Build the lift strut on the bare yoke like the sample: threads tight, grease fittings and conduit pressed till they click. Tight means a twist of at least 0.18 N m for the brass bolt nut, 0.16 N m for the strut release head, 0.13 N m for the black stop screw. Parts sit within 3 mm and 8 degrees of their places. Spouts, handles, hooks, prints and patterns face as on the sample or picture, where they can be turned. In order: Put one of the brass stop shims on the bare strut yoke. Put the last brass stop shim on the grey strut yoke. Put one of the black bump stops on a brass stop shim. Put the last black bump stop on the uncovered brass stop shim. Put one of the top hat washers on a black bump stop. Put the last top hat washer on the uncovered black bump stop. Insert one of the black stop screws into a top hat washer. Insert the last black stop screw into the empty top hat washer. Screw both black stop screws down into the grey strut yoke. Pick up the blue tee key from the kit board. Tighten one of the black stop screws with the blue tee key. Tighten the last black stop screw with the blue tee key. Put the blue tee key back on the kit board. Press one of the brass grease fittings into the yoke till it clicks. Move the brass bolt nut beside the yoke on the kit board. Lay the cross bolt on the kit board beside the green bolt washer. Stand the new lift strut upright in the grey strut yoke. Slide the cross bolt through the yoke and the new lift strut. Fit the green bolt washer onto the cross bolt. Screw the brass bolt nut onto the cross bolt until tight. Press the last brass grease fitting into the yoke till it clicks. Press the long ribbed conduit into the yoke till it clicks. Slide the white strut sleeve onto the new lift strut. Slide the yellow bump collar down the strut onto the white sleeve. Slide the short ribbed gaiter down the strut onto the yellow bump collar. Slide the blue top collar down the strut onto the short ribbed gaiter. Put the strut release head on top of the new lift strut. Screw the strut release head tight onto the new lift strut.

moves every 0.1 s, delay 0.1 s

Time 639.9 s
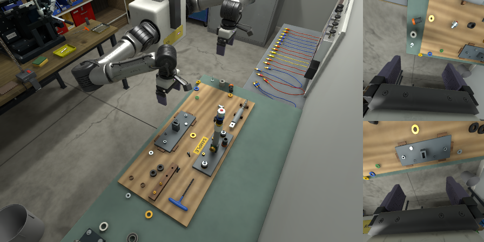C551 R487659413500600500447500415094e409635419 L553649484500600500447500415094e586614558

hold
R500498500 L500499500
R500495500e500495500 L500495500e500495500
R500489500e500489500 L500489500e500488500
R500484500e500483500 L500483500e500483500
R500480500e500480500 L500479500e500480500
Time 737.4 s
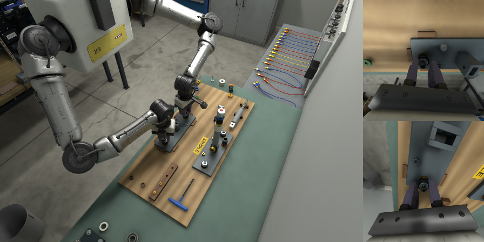C551 R481702391500600500599500487025e415657341 L503703430500600500432500426025e535628499

L496500503
R498500499 L497500496
R495499496 L499500492
R493500481 L512501484
R494500464 L524500473
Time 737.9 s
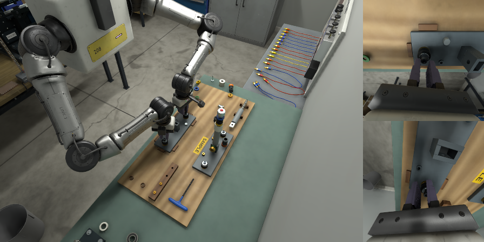C551 R480702393500600500599500487017e416658343 L502703431501600501432501426016e535629500

R499500468 L523500481
R506501489 L511499500
R510501519 L492500519e502497513
R508500537 L477500528e501500516
R502500532 L477500518
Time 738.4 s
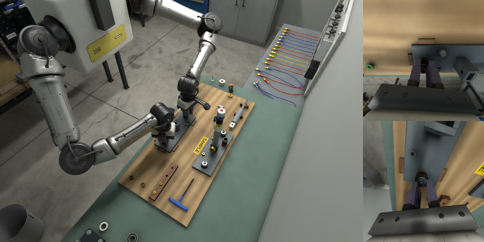C551 R481703387499600500599501487017e414656340 L505703429500600500432500427016e535628499

R495500511 L489500500
R491500481 L509500481
R492500463 L524500472
R499500468 L523500481
R506500489 L510500500
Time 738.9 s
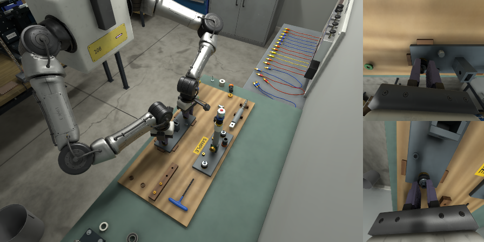C551 R479703385500600500599500487016e413656339 L508703425501600500432501426016e535628497

R510500520 L491500521
R508501537 L477500529e501501516
R502500531 L477501518
R495499511 L490500499
R491500481 L509500481
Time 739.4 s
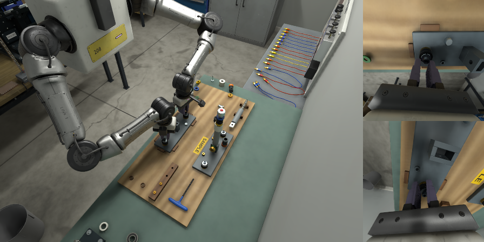C551 R481703394499600500599501487016e417658343 L502703432501600500432500426016e535629501

R492501463 L523500472
R499501468 L523500481
R506500489 L510500500
R510500520 L492500520
R508500538 L477500528e500502517
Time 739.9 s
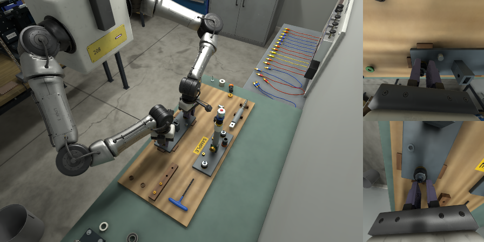C551 R480703383499600500599501487017e413655338 L509703426500600500432500426016e535628497

R502500531 L477501518e499502506
R494501511 L490500500
R491501481 L509500480
R492500463 L523500472
R499500469 L523500482
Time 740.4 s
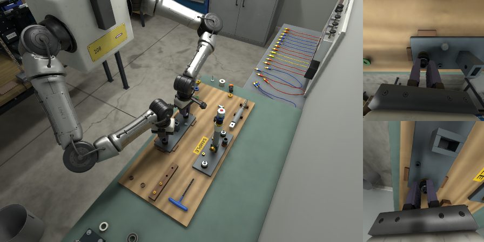C551 R480703389500600500599500487017e415657341 L505703428501600501432501426016e535629499

R506500488 L510500500
R510500519 L492500519
R509500537 L478500529
R508500532 L481500522e500502511
Le501499503
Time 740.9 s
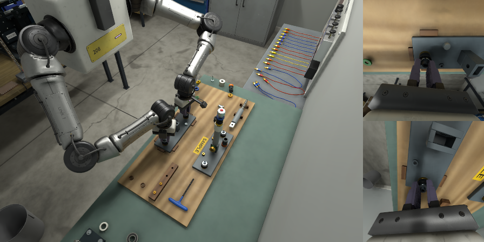C551 R481703392499600500599501487017e416657342 L503703432500600500432500427017e535629501

R504499501 L502500502
hold
R503499500 L502500500
R498499501 L499500497
R493499498 L498500491
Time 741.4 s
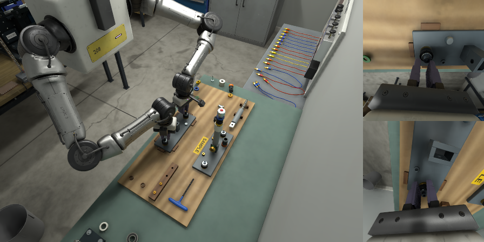C551 R482703393499600500599501487016e418658343 L502703433500600500432500427016e535629502

R490500480 L510501480
R492500464 L523501473
R499500468 L523499482
R506500489 L511499500
R510501520 L492500519e502497513
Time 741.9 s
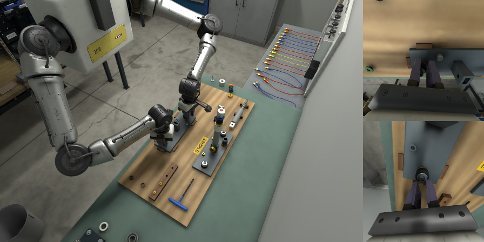C551 R480703383500600500599500487016e412655338 L509703425500600500432500426016e535629497

R508501537 L476501528
R502500531 L478500518
R494500511 L490500499
R491500481 L509500480
R492500463 L523500472
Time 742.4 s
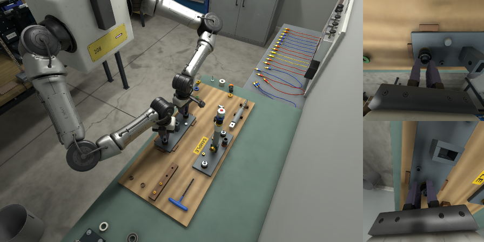C551 R480703393500600500599500487017e416658343 L502704431501600500432501426017e534629500

R499500468 L523500481
R506500488 L510500500
R510500520 L492500520e502498513
R508500538 L477500528e501501516
R502500532 L478500518
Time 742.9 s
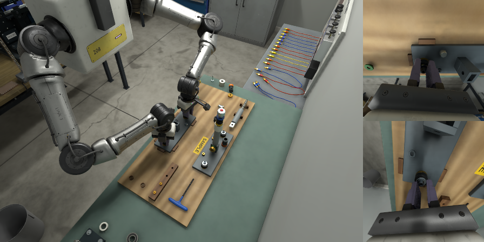C551 R481703387499600499599501487017e414656340 L506704429500600500432500427016e535628499

R494500513 L489500499
R491500481 L509500480
R492500462 L523500471
R499501467 L523500482
R506501488 L510500501
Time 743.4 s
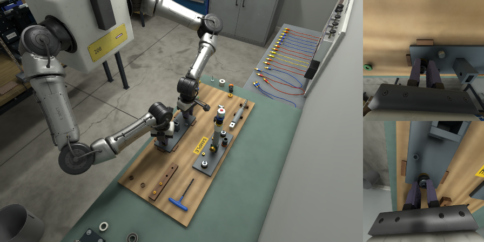C551 R479703384500600500599500487016e413656339 L508704425500600501432501426017e534629497

R510500520 L492500520e502498514
R508500537 L478500528500500500509e501500516
R502500534 L483500518
R495500513 L497500500
R491501482 L506500490
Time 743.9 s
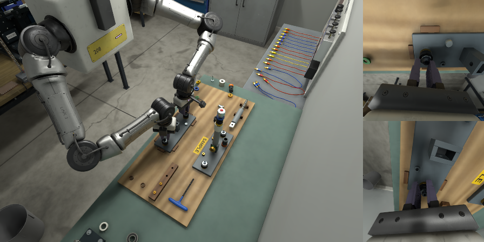C551 R481704394499600500599501487016e417658343 L503704432500600500432500427017e535629501

R493500464500500500509 L509500489
R496501473 L505500492
R502501495
R504501511
R504500514
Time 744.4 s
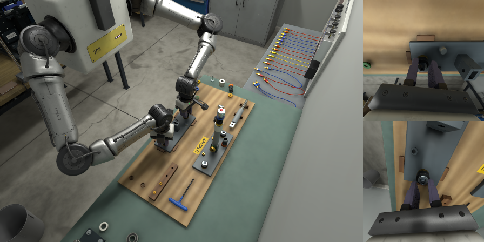C551 R480704385500600500599500487025e412656338 L505704428500600500432500427025e535629499

R502500508
hold
R500500500
hold
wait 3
L493499507500500500491
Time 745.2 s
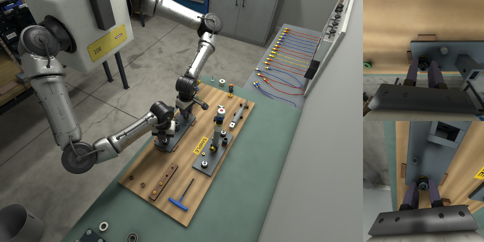C551 R480704388500600500599500487025e415657340 L505704428500600500432500426025e535629499

L487498513
L489499511
hold
L498500497
L499500493
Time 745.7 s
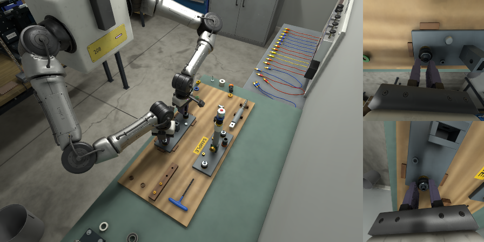C551 R480704388499600500599500487025e415657340 L501703432500600500432500426016e535629501

L511501483
L525501473
L525500480
L513499498e503493503
L492500519
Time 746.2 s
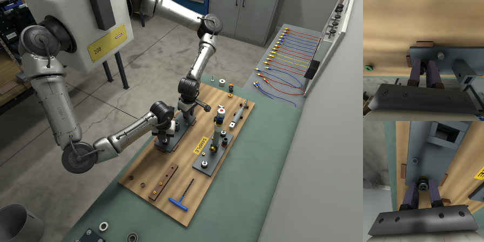C551 R481704388500600500599500487025e415657340 L509704425500600501432500426016e534629497

L475500528
L475501519
L487501501
L508500481
L525500472
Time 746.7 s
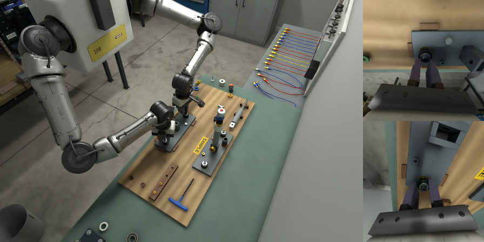C551 R480704389499600500599501487025e415657340 L501704432500600500432500426016e535629500

L524499481
L512499499
L492500518e502497514
L476501527e501500516
L476501518
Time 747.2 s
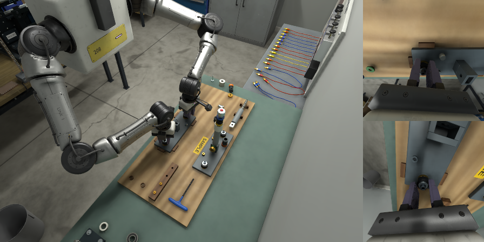C551 R481704388500600500599500487025e414657340 L508703427500600500432500427017e535628499

L486501502
L508500482
L525500472
L524499480
L512499499
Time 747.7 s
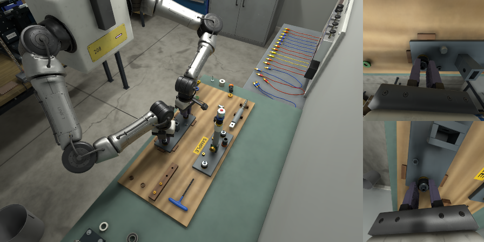C551 R481704389500600500599500487025e415657340 L506704427500600501432501426017e534629497

L492500518
L477501527500500500509
L480502519e500501508
L493502503
L505500491
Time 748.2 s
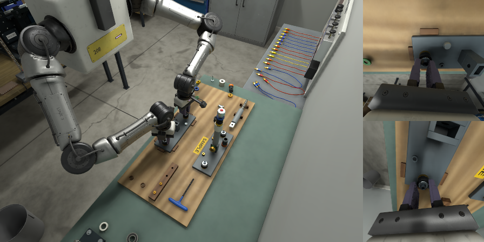C551 R480704388499600500599501487025e415657340 L503704432500600500432500426019e535629501

L509499489
L506500494
hold
hold
hold
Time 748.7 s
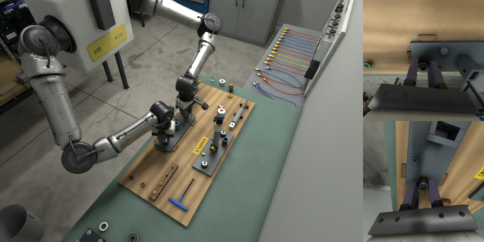C551 R480704388500600500599500487025e415657340 L505704429500600500432500426025e535629499

hold
L500500500
hold
hold
hold
R500500501500500500481 L499500501500500500481
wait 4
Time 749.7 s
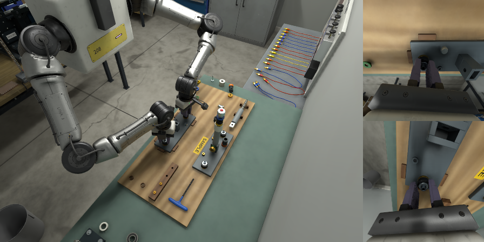C551 R480704389500600500599500487024e415657340 L505704429500600500432500426012e535629499

hold
hold
hold
R500500500500502499500 L500500500500502500500
R500500500500510500500 L500500500500510500500
R500500500500520500500 L500500500500520500500
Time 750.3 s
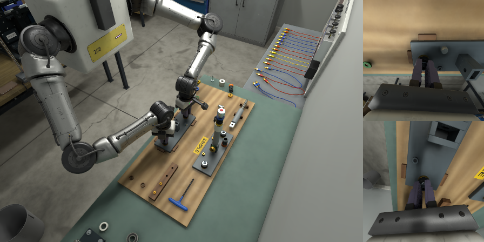C551 R480704389500600500599500486010e414657340 L505704429500600500432500427011e535629499

R500500500500534500500 L500500500500534500500
R500500500500545500500 L500500500500545500500e505484491
R500500500500550500500 L500500500500549500500
R500500500500551500500 L501500500500550500500
R500500500500551500500 L501500500501551500500
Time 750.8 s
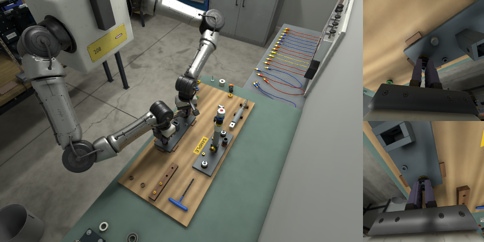C551 R481704388500600500570500429010e411663346 L505704429500600500401500484011e536623496

R500501500500551500500 L501500500501551499500e503484488
R500501500500551500500 L501500500500551499500
R500501500500551501500 L501500500500551500500
R500500500500550501500 L502500500500551500500e502483488
R501500500500550500500 L502500499500551500500
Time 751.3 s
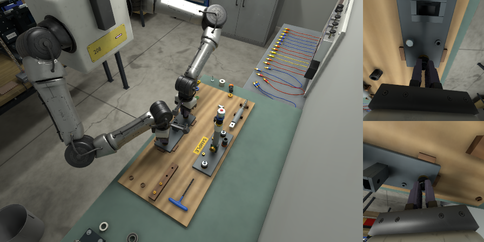C551 R480704388500600500482500402011e407673357 L505704429500600500429499570011e538615490

R501500500500551500500 L501499499499551499500
R501500500500549500500 L501499499499549500500e500497498
R500501501500540500500 L501499499500540500500
R500501501500528500500 L501499499500528500500
R501501501500514500500 L500499499500515500500
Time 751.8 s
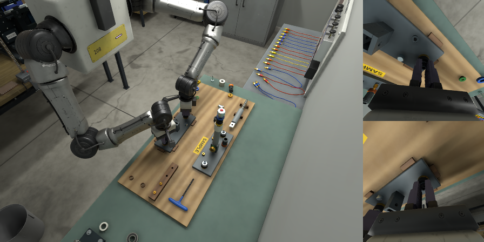C551 R480704388499600500413500451011e404681372 L505704429500600500509500600011e538610487

hold
hold
R500500500500500500500
hold
hold
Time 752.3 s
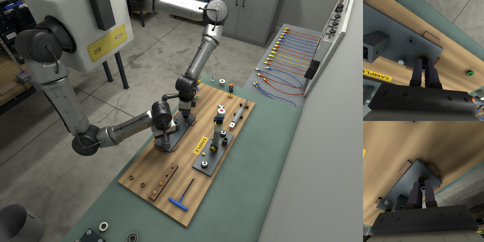C551 R480704388499600500407499463010e404682375 L505704429500600501522499598011e538609486

hold
R500500500500499500514 L500499499499500500513
hold
hold
hold
hold
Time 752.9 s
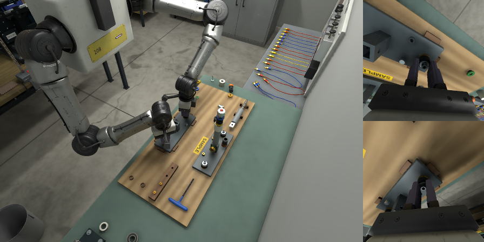C551 R480704388499600500407499463019e404682375 L505704428500600500522500598024e538609486

L500501501
hold
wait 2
R501494499500498500500 L500497500500498500500
R501488496500496499500 L501492500500494500516
R503486481500493499500e504487470 L504486503500484500500
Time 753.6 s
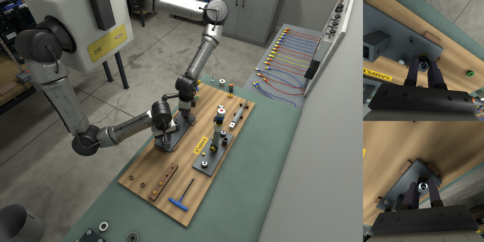C551 R480703388499600500408499461024e404682374 L505703429500600500521500598024e538609486

R505489464500491500500e504475447 L506482507500475500500
R506494452500489500500e502466438 L511481510500466500500
R506499449500487500500e499464443 L514482514500461500500
R505502449500487500500e497469457 L516485518501458500500
R505502450500487500500 L517487519501458500500
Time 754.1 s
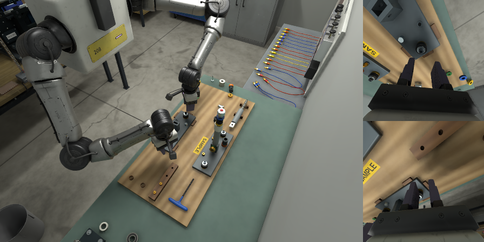C551 R483698369500600500416500445024e405668350 L510694433500600500470500596040e540606496

R506502449500487500500 L517487518500458500500
R506502449500487500500 L517487519500457500500
R506502449500487500500 L517487519500458500500e499495530
R506503449500487500500 L517487519500458500500e498494528
R506507452500487500500 L517487518500458500500e497495527
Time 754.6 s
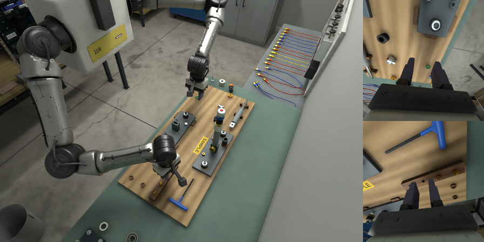C551 R486700341500600500432500426024e405658337 L519687443500600500411500545040e540604513

R505511457500488500500 L518487518500457500500e496496527
R503513473500492500500 L518488518500458500500e495497526
R501512489500495499500 L518488519500458500500e495495525
R500508499 L517488520500458500500
L517490519500458500500
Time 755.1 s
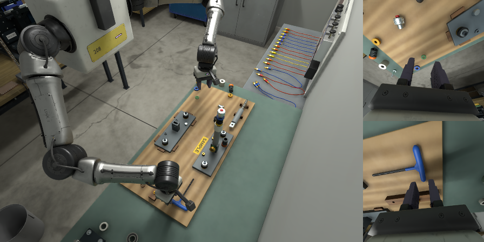C551 R488705323500600501447500415024e407653334 L529680453500600500405500467040e538602528

L516495517500462500500
L514501514500468500500
L508505509500478500500
L503506504500488500500
L501504500500495500500
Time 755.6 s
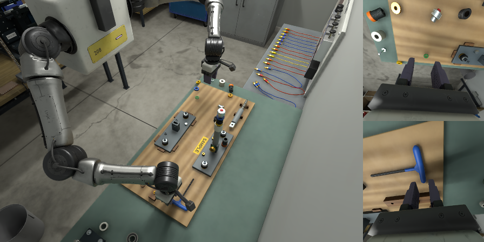C551 R488705323500600500447500415024e407654334 L536678462500600500443500418040e535602538

hold
hold
hold
R500505500
R500510499
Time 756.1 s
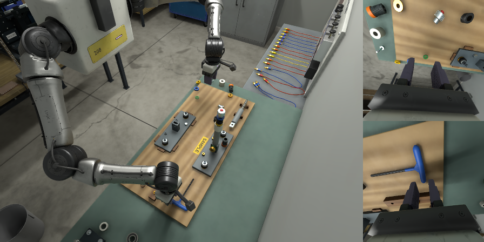C551 R488706323500600500447500415024e407654334 L536679462500600500447500415040e535603538

R499514500
R499515500
R499511500
R500507500
R501504500
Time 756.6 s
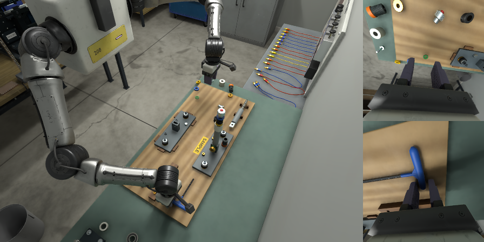C551 R488712323500600500447500415024e408656336 L536679462500600500447500415040e535603538

R500502500
R500501500
R500500500499500501476
R500500500
R500500500500500500500
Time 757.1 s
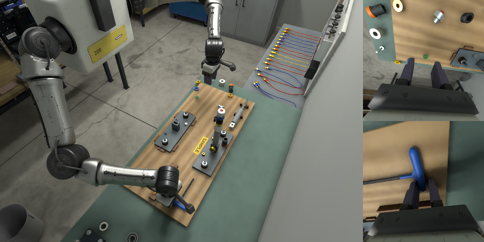C551 R488713323499600499447499415024e408656336 L536679462500600500447500415040e535603538

hold
hold
hold
hold
hold
R501498500 L500497500500504500500
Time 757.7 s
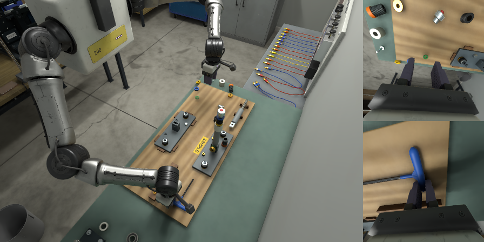C551 R488713323500600500447500415013e408656336 L536679462500600500447500415040e535603538

R501495500500498498500 L499494498500509500500e501494498
R501487503500493495500 L498493492500519500500e503494491
R500481507499487491500 L496495484500528500500e506494483
R499478514497479486500 L494499479500535500500
R498478522495474482500 L494502477500539500500
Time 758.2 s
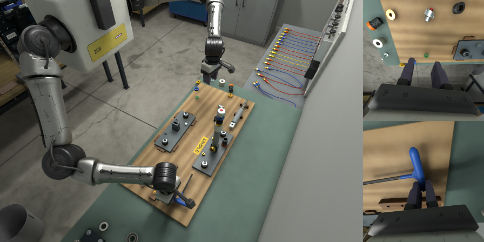C551 R488708325507600499456502410013e404654335 L535677459500600500426500432040e536601535

R498479527493472481500 L493506478500540500500
R498480529491471480500 L493507478500541500500
R498480529489471480500 L494508478500542500500e505501474
R498480529487473480500 L494508477500541500500e505498473
R498480530485474480500 L494507477500541500500e504498473
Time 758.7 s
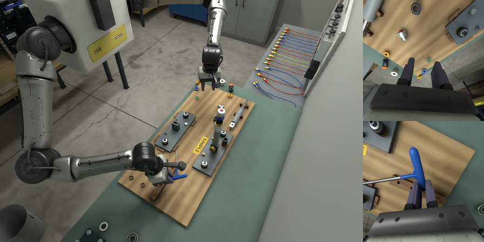C551 R487697339542591497508494400013e386652331 L532680446500600500400500502040e540602521

R497480530483475481500 L494507477500541500500
R497479530481476481500 L494507477500541500500
R497479530479478480500 L494508477500541500500
R497479530477480480500 L494508478500541500500
R497479530476482481500 L494508478500541500500e499501472
